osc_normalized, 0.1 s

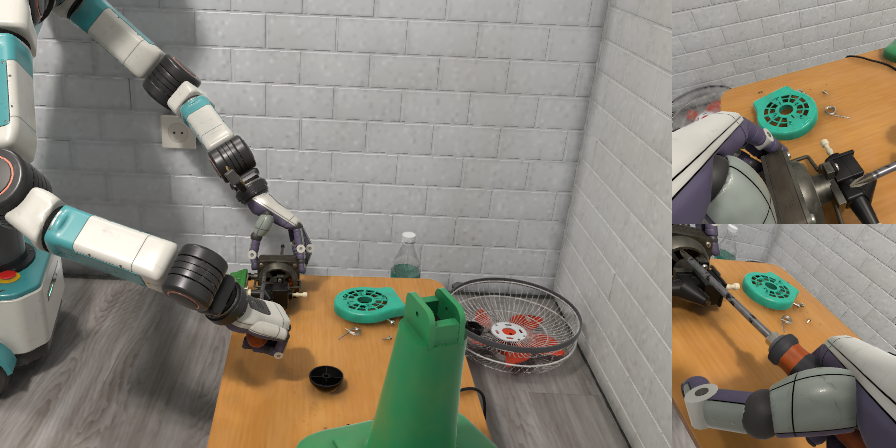R 533 -540 297, -2 17 -99, 97 23 2, 0, tips 86 14 98, 20 32 74, 7 24 71, -7 17 65, -20 29 64. L 593 -308 331, -14 -45 -88, -98 16 8, 73, tips 10 -5 123, 23 -92 122, 5 -93 123, -11 -92 120, -28 -85 106. Camera 435 -1469 951, 20 89 -41, 98 -20 4

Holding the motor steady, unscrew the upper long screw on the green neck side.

[0.000, 0.000, 0.000, 0.000, 0.000, 0.000, 1.00, 0.000, 0.000, 0.000, 0.000, 0.000, 0.000, 0.000, 0.000, 0.000, 0.000, 0.000, 0.000, 0.000, 0.000, 0.000, 0.000, 0.000, 0.000, 0.000, 0.000, 0.000, -0.23, 0.000, 0.000, 0.000, 0.000, 0.000, 0.000, 0.000, 0.000, 0.000, 0.000, 0.000, 0.000, 0.000, 0.000, 0.000]
